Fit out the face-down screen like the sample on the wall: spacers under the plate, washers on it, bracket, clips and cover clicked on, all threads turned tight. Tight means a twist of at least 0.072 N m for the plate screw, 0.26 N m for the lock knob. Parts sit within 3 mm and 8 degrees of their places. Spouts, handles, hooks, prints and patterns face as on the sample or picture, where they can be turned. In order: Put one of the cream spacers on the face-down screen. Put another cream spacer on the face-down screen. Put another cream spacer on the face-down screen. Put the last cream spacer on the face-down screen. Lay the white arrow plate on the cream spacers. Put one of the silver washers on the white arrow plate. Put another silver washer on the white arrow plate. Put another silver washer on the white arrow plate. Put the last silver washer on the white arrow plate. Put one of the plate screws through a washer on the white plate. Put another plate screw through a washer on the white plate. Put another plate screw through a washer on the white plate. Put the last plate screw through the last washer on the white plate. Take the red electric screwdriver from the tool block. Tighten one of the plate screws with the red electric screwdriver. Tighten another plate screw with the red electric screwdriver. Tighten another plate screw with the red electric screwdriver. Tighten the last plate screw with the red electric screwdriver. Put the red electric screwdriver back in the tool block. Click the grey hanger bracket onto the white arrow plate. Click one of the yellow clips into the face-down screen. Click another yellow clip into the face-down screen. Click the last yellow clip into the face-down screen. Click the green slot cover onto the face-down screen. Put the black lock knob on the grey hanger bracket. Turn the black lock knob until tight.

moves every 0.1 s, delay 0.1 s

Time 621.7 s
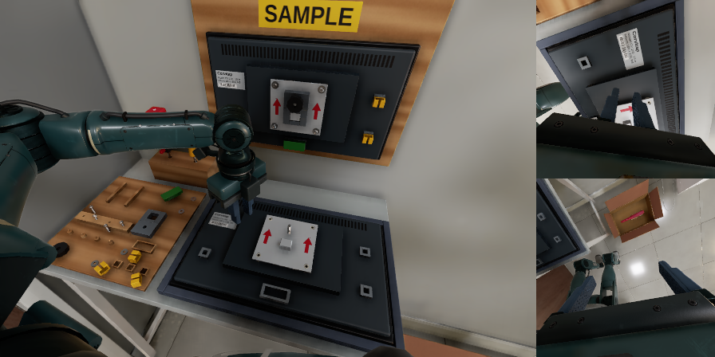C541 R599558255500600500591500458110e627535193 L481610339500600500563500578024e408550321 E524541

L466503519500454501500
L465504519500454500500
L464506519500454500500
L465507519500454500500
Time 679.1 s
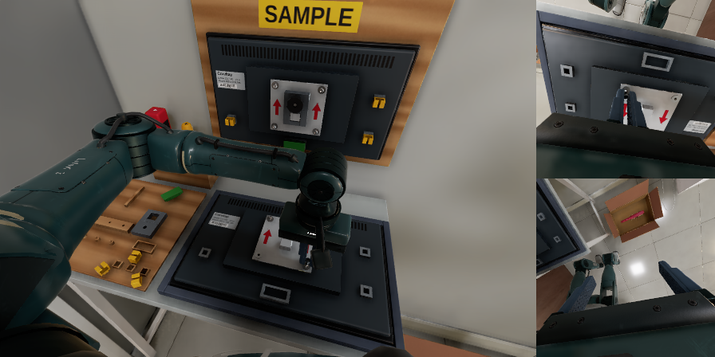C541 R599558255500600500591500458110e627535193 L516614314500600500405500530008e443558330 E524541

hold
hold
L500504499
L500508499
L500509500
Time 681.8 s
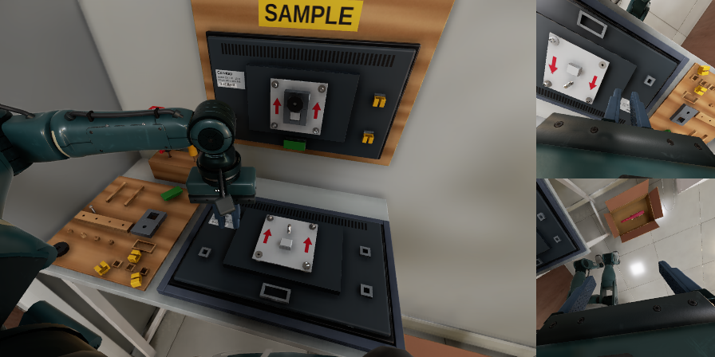C541 R599557255500600500591500458110e627535193 L474603328500600500400500498017e403549318 E524541

L435499523500485501500
L436500522500486501500
L436501522500486501500
L436502523500486500500
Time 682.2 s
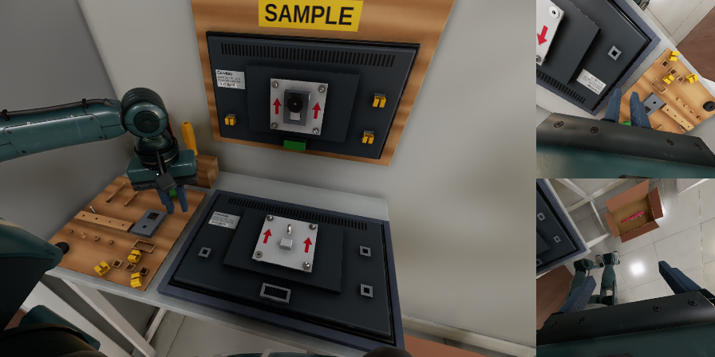C541 R599557255500600500591500458110e627535193 L446602338500600500403500477017e384545300 E524541

L436504523500486500500
L435506523500486501500
L436508522500486501500
L436510522501485500500
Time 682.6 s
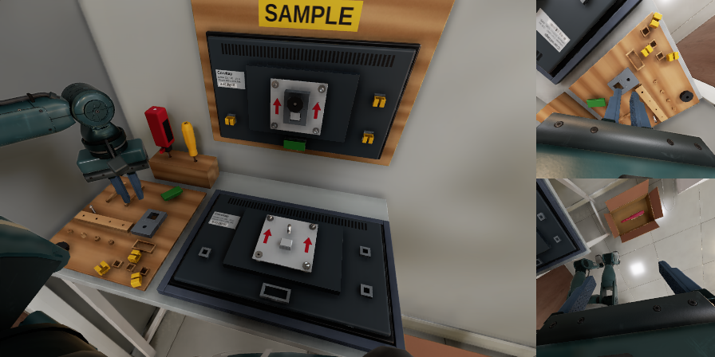C541 R599558255500600500591500458110e627535193 L415605349500600499411500455017e376541286 E524541

L437513522501485500500
L439516522500486501500
L444523521500488501500
L451529518500489500500
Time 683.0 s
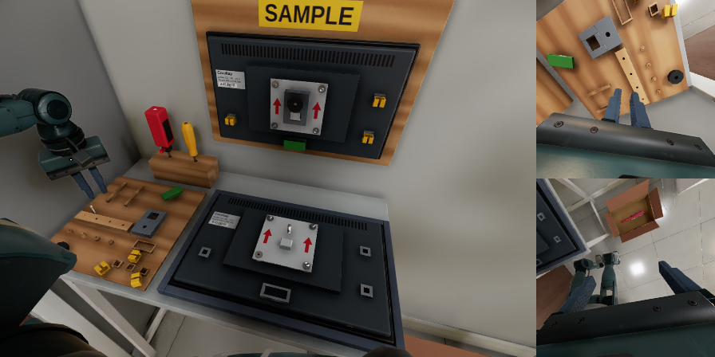C541 R599557255500600500591500458110e627535193 L392610357500600499421500439017e375540284 E524541

L468528512500493500500
L485523506501497501500
L496513502501499501500
hold
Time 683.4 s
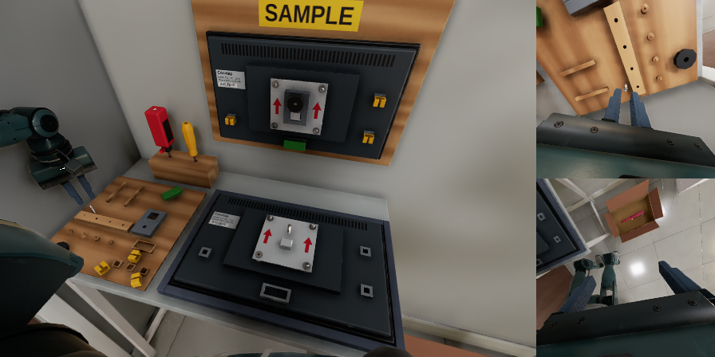C541 R599557255500600500591500458110e627535193 L380620361500600500426500433017e377543289 E524541

hold
L501500501
hold
hold
hold
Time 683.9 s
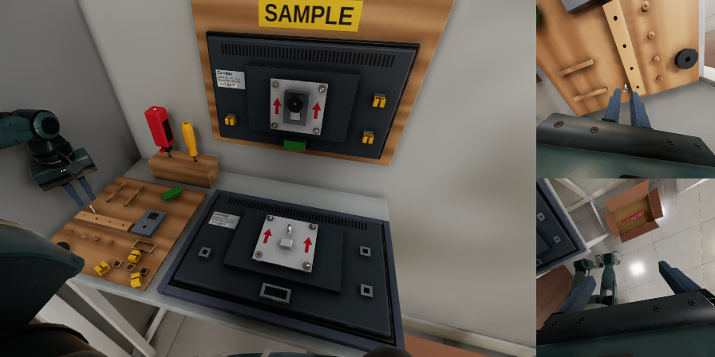C541 R599558255500600500591500458110e627535193 L380621361500600500426500432017e378543289 E524541

L501506500
L500512500
L500515500
L500514500
